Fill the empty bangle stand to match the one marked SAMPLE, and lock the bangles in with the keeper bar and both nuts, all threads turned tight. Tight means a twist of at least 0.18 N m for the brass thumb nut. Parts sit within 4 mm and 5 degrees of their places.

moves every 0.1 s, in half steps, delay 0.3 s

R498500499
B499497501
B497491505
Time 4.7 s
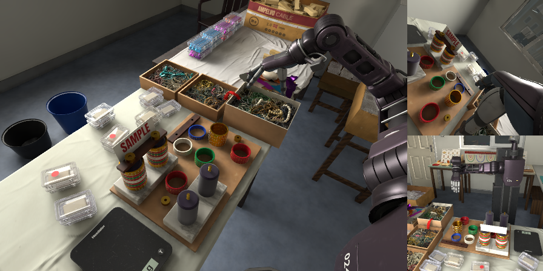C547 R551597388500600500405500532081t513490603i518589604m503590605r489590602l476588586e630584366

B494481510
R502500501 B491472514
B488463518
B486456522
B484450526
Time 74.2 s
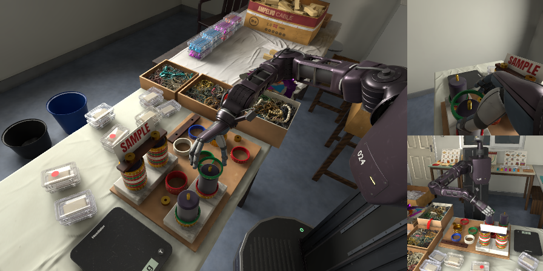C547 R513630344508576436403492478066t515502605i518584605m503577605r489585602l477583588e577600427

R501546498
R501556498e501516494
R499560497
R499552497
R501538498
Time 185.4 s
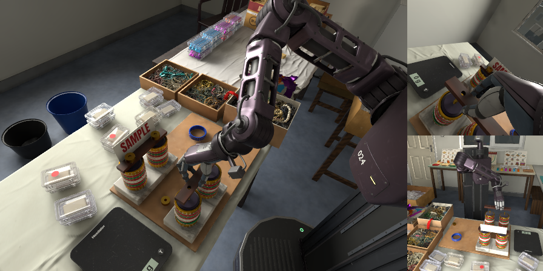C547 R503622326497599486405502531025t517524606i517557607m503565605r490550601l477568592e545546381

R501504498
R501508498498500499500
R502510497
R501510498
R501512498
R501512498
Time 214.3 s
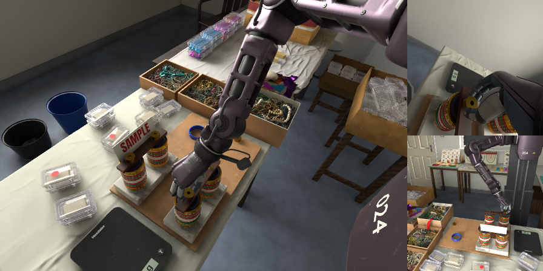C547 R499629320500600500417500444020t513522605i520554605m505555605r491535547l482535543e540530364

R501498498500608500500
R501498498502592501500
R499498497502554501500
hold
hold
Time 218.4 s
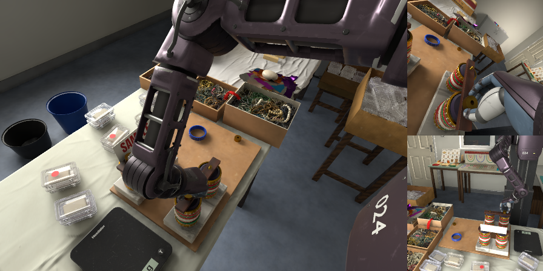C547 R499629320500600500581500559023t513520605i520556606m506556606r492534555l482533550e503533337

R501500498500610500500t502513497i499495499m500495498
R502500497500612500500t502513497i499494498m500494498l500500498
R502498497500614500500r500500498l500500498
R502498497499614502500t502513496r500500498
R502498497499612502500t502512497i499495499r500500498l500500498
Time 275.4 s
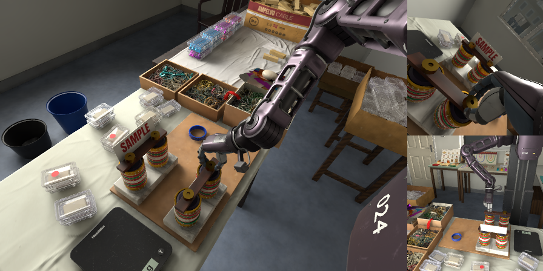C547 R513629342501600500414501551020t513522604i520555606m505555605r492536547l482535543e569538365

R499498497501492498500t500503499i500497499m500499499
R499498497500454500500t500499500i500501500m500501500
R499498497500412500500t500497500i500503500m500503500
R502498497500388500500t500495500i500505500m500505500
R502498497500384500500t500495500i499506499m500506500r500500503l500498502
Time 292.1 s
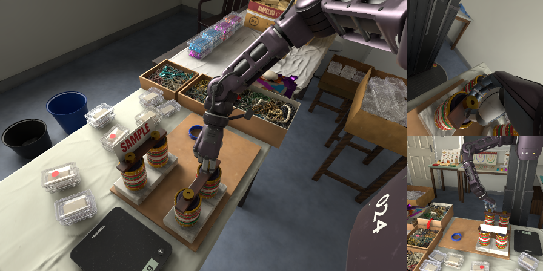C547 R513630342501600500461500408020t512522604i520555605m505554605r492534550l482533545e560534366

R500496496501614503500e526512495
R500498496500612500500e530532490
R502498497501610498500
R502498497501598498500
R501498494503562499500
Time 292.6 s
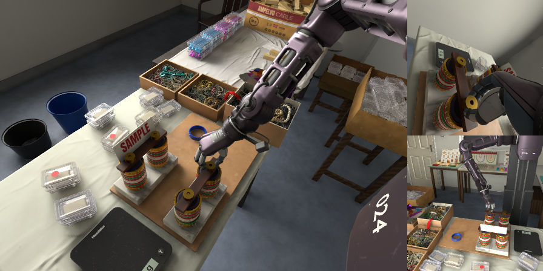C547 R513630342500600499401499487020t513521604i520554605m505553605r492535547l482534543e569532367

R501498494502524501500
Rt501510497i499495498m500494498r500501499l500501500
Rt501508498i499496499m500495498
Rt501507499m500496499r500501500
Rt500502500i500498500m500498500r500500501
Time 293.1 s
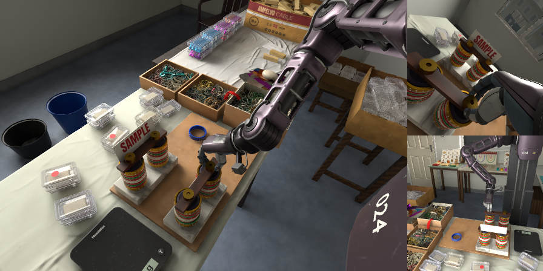C547 R513630342500600500415500553020t513522604i520555605m505554605r492535547l482534543e569540364

R499498497500490500500t500499500i500501500m500501500r500499500l500499500
R499498497500452500500t500497500i500503500m500503500r500499500
R499498497500412500500t500495500i500505500m500505500
R501498498500390500500t500495500i500505500m500507499r500500503l500500501
R499500497500386500500t500497500i500503500r500499503l501499504
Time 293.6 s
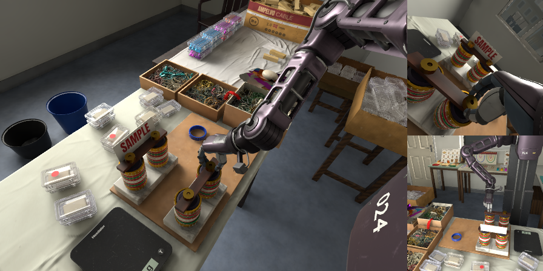C547 R513629342500600500412500547023t513521604i520557605m505556606r492535547l481535543e569539365

R497498498500386500500t500499500m500502500r500499506
R497498498498384499500l501498503
R498498499498386499500l501499502e447498503
R500498500500384500500r500500502l500499502e460518497
R504500500501386498500r500500502
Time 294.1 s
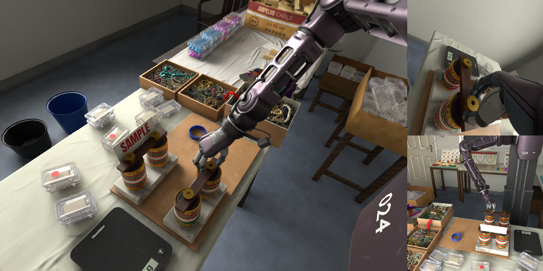C547 R513630342500600500408500462034t512516604i520562605m505563605r492534551l482533546e569532367

R502500501501386498500l500500501
R497500498501386498500
R497500498501382498500l500501501e418518480
R498498496501384498500
R499498497501384498500
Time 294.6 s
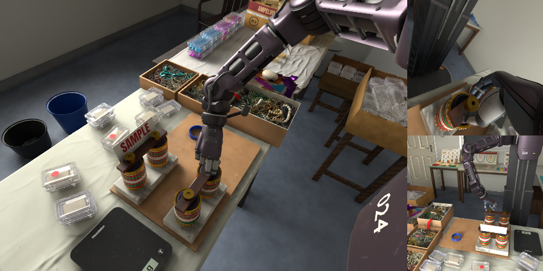C547 R514629342499600500496500400034t512516604i520562605m505562605r492534555l482532549e555534366

R499498497500384500500
R498500496500384500500
R498500496500384500500
R499498497503384499500
R499498497503384499500
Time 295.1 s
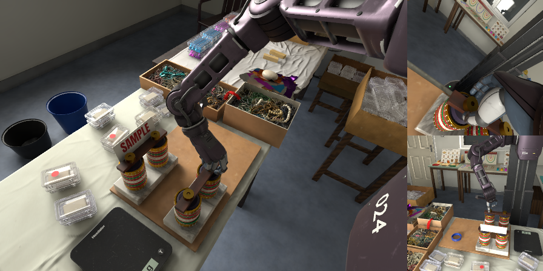C547 R514629342500600499579500438034t512516604i520562605m505562605r492534555l482533550e535536361

R499498497500392500500e459484479
R499498497500432500500
R499500497500476500500
R499500497500496500500
hold
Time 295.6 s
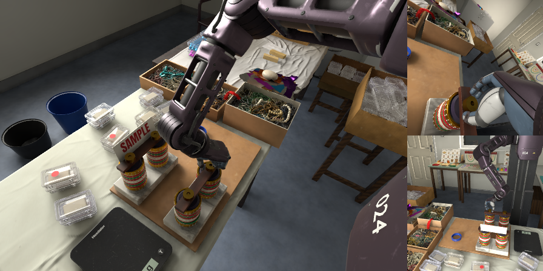C547 R513629342500600500591500542034t512516604i520562605m505562605r492534555l482533550e523533355

Rt500505500i500495500m500494500
hold
R499500497t500505500i500495500m500494500
R499500497500502500500t500504500i500495500m500494500
Rt500502500i500495500m500499500
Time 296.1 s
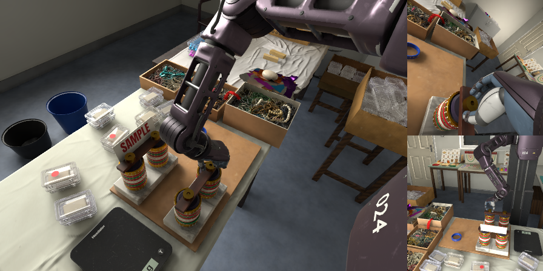C547 R513629342500600500589500546028t512518604i520559605m505559606r492534555l482533550e521532354

R499500497500504500500t500502500i500498500m500498499
R499500497502514501500t501508498i499497499m500495498r500500499l500500499
R499500497502550501500t501513497i499495498m500493497r500500497l501500498
R501500498500588500500t501511497
R501500498500610500500t502511497i499494498l501500498
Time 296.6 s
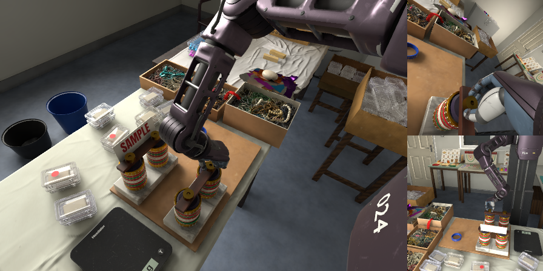C547 R513629342500600500590500543023t512521605i521556606m505556606r492534555l482533550e522532354

R501500498500614500500t503512496i499494498m499493497r500500498l500500498
R501500498500614500500t503512497r500500498
R501500498500614500500r500500498l500500498e558504524
R501498498500614500500t503512497m500494498r500500498
R501498498500616500500
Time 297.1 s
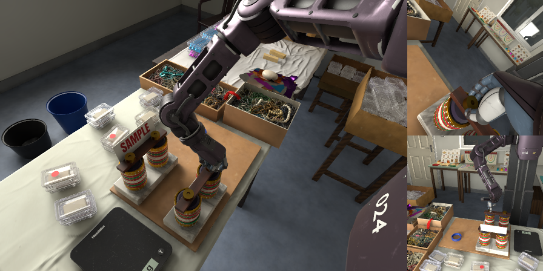C547 R513630342500600500592500461020t511523604i520555605m505555605r492534552l482533547e530536358

R501498498500616500500r500500498l500501498
R502498497502614501500
R502498497502614501500
R502498497499614502500t503512497i498493498r499501499l500501499
R502498497499616502500
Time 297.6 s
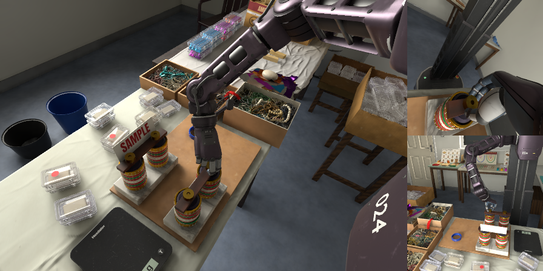C547 R513630342501600500523500403020t512523604i521556605m505555605r492534549l482533545e548536364

R502498497502616501500
R500498496502616501500
R499498495499614502500r500501499e510482504
R498498496499614502500e521510496
R502498497501612498500e532534489
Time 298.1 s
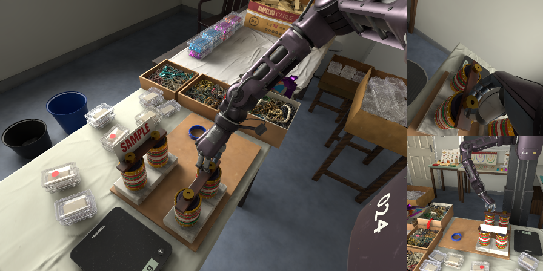C547 R513630342501600500420501439020t512523604i520556605m505555605r491534548l482535543e567533367

R502498497501610498500i500495499m500497499r500501500
R503498495503600499500
R501498494502562501500
R500498496500524500500
R500498496500504500500i498493498m500494498
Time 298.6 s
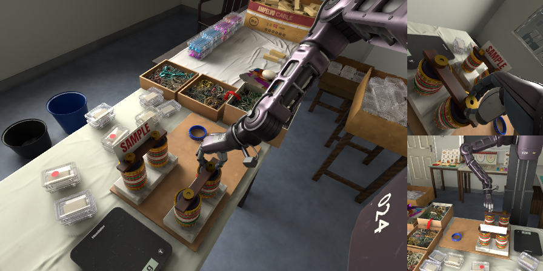C547 R513630342500600499407501536020t512522604i520555605m505554605r491536547l482535543e571536365

hold
hold
Rt502509498i499495499m500496499
R498498496500492500500t501503500i500498500m500499500
R498498496500454500500t500499500i500501500m500501500
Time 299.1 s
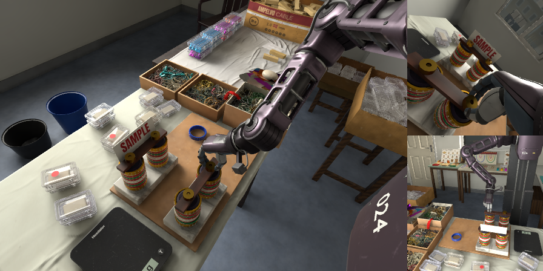C547 R513630342500600500415500553020t512523604i520556605m505555605r492536547l482535543e569540364

R498500496500412500500t500497500i500503500m500503500
R499500497500390500500t500496500i500505500m500505500
R501498498500386500500t500495500i500505500m500506500r500500501l500500502
R501498498500386500500t500497500i500503500r500498505l500499503
R498498499498386499500m500502500r500499504l501498505e448480508
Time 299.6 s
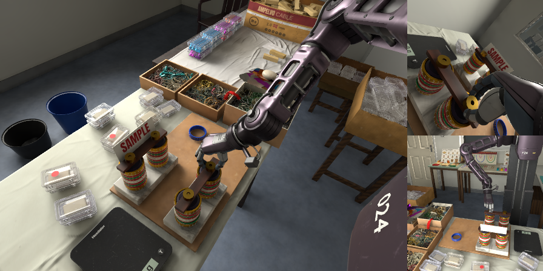C547 R513630342500600500401500513025t512520604i520558605m505558606r492536547l482535543e572537365

R497498501498386499500l500499503
R502502501501386498500r500500502l500500503e445514497
R498500499500384500500
R499500497501386498500r500500502e429520489
R497498498501386498500r500500502
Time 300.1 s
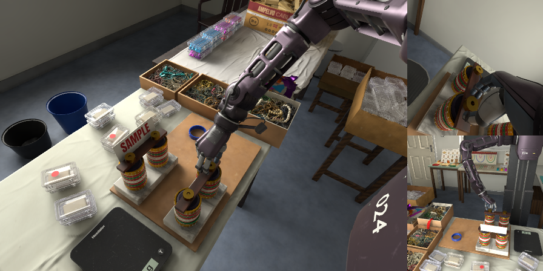C547 R513629342500600500431500428033t512516604i520562605m505562606r492535551l482533547e564531367

R498500499501386498500l500500501e423518481
R498500499501386498500
R498500496501386498500r500499501
R498498496500386500500l501499500
R498500496500386500500
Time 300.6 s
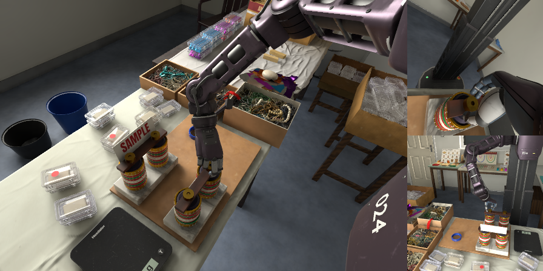C547 R514630342500600500537500407033t512516604i520562605m505562606r492534554l482533549e546535364

R498500496502384501500
R498500496502384501500
R499500495500386500500e449482476
R499500495500392500500
R498498496500430500500
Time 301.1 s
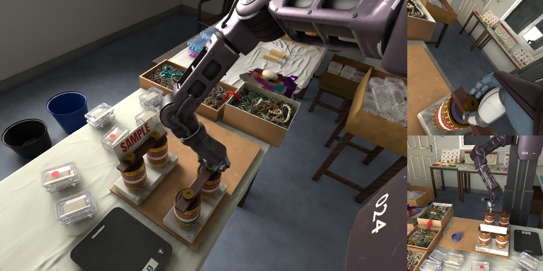C547 R513629342500600500599500486033t512516604i520562605m505562606r492533555l482533550e529535358

hold
R502500497
hold
Rt501505500i500494500m500494500
hold
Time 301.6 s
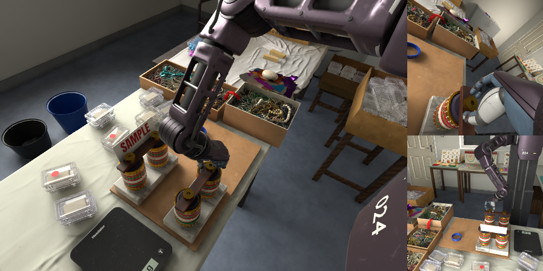C547 R513629342501600499589500546033t512516604i520562605m505562606r492533555l482533550e521532354

R501500498t500505500i500494500m500494500
Rt500504500i500494500m500494500
R501500498502502501500t500499500i500498500m500499500
R499500497502504501500t501505499i500497499m500498499
R499500497500514500500t501511497i499496498m500496497r500500498l500500498
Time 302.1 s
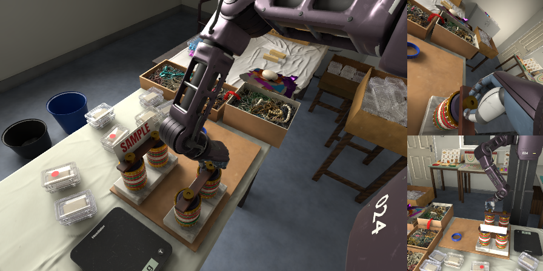C547 R513630342501600499589500546023t513521605i520557606m505557606r492533555l482533550e521532354

R499500497500550500500t501515496i499494498m500494497
R501500498500590500500t501513497i499493498r500500497l501500498
R501500498500610500500t502513497i499492498m500494498l501501498
R501500498500614500500t503513497r500500498
R501500498500614500500i499493498r500500498l500500498
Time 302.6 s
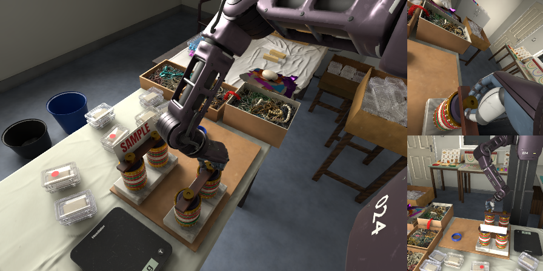C547 R513630342500600500598500521020t512522604i520555605m506555605r492533553l482533548e522533355

R501498498500614500500r500500498l500500498e558504524
R501498498500612500500
R501500498502614501500t505513496r500500498l500501498
R501500498502616501500
R501498498500614500500
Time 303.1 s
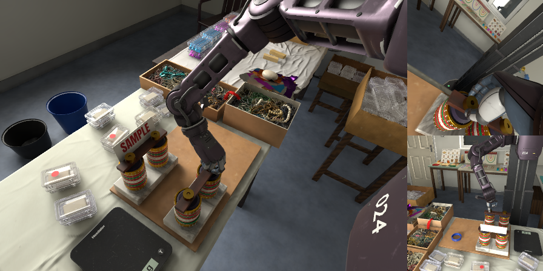C547 R513630342501600500568499427020t511522604i521555605m506555605r492533550l482533545e535536360

R501498498500614500500t504513497r500501499l500501499
R502498497499614502500
R502498497501614503500
R502498497502616501500
R502498497500614500500i498492498m499494498r499501499
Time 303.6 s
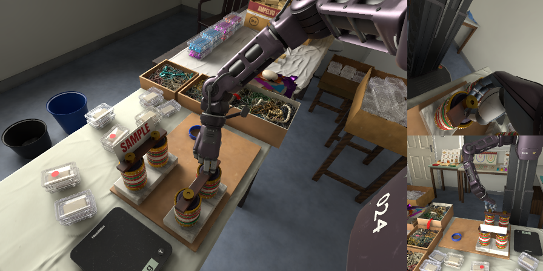C547 R513630342501600500472500404020t513523604i521555605m506555605r492534548l482535543e556535366

R500498496499614502500e518488502
R499498495501614503500e526514495
R500498496501614498500
R502498497501612498500m500496499r500501500
R500498496501600498500
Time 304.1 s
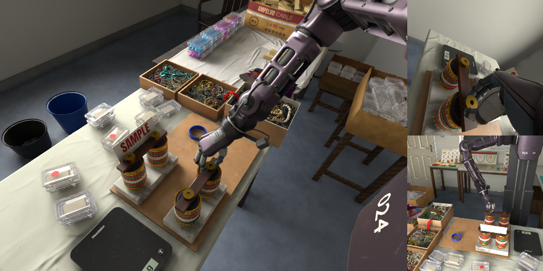C547 R513630342500600499403500476020t513522604i520555605m505554605r491535547l482535543e568531367

R501498494502562501500
R500498496502524501500
R500498496
hold
hold
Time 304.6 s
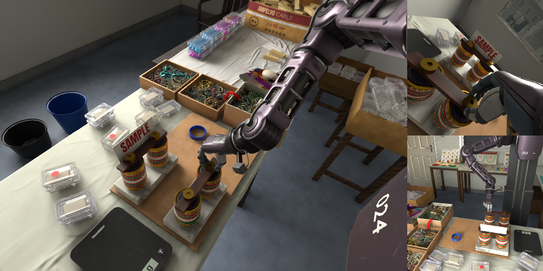C547 R513630342500600500415500552020t513522604i520556606m505554605r491536547l482535543e569539365

hold
Rt501507498i499496499m500497499
R500498496500492500500t501500500i500499500m500499500
R499500497500454500500t500498500i500502500m500502500
R499500497500414500500t500496500i500504500m500504500
R500498496500392500500t500494500i500506500m500508500r500500501l500500501
R499498497500388500500t499496500m500507500r500499504l501498502
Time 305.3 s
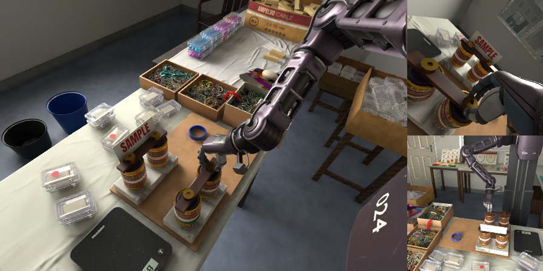C547 R513630342500600500412500548022t513521605i520557606m505555606r491536547l482535543e569539365

R498498499498390499500i500502500m500503500r500499503l500498504
R497498501498388499500r500499505l500499502e454484507
R497498501500388500500r500499504l500500502
R502500501501388498500r500499504
R500500500498388499500r500500502l500500501e443522493
